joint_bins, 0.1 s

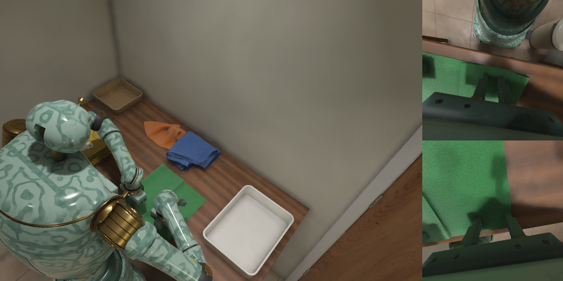R joints 27 49 -57 133 87 -122 -70, 270 -205 16, -6 -1 -100, 0 -100 1, 51. L joints 75 6 -107 110 94 -95 -44, 268 -30 21, -7 0 -100, 4 100 -1, 22. Torso joints 319. Base. Camera -142 -610 1249, 57 34 -75, 61 -79 10

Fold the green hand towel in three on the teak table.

128 128 128 128 128 128 128 111 128 129 128 129 127 128 127 51 128 128 128 128
